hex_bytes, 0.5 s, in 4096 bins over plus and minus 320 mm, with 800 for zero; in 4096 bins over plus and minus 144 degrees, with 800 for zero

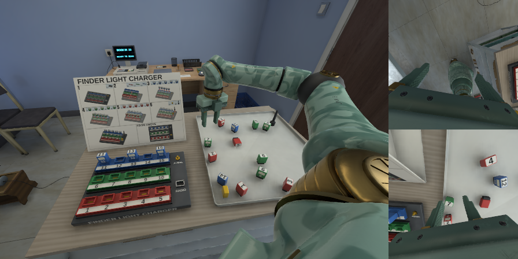R 65 362 503, -2 100 0, 90 1 44, 45. L -474 239 -136, 0 100 0, 44 0 90, 110. Base. Head -44 39. Camera 471, 0 62 78, 100 0 0

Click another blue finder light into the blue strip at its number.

804B0A8937FD7FF7BE977800800800800800800000800800800800800
